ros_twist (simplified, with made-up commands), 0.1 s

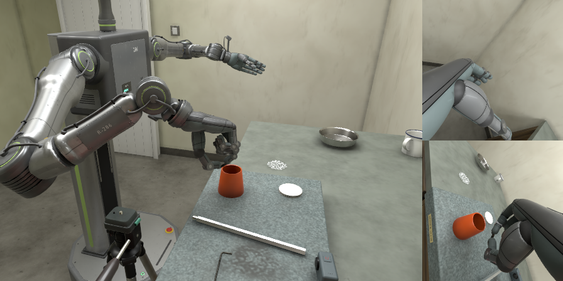R 638 -459 1066, 38 -15 -91, 67 73 16, 3, tips 21 40 127, 22 70 129, 8 53 77, -12 51 68, -26 49 62. L 581 528 1142, 90 -28 -33, -24 -96 16, 114, tips 18 13 147, 25 -124 148, 5 -124 149, -15 -125 145, -33 -123 122. Camera 782 -1088 1421, -25 88 -40, 96 27 0

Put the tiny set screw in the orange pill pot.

right_twist: {linear: {x: 0.030, y: 0.103, z: -0.024}, angular: {x: -0.20, y: -0.15, z: 0.48}}
right_gripper: {position: 0.000}
right_thumb: {thumb_x: 0.000, thumb_y: 0.000, thumb_z: 0.000}
right_index: {index_x: 0.000, index_y: 0.000, index_z: 0.000}
right_middle: {middle_x: 0.000, middle_y: 0.000, middle_z: 0.000}
right_ring: {ring_x: 0.000, ring_y: 0.000, ring_z: 0.000}
right_little: {little_x: 0.000, little_y: 0.000, little_z: 0.000}
left_twist: {linear: {x: 0.000, y: 0.000, z: 0.000}, angular: {x: 0.00, y: 0.00, z: 0.00}}
left_gripper: {position: 0.114}
left_thumb: {thumb_x: 0.000, thumb_y: 0.000, thumb_z: 0.000}
left_index: {index_x: 0.000, index_y: 0.000, index_z: 0.000}
left_middle: {middle_x: 0.000, middle_y: 0.000, middle_z: 0.000}
left_ring: {ring_x: 0.000, ring_y: 0.000, ring_z: 0.000}
left_little: {little_x: 0.000, little_y: 0.000, little_z: 0.000}
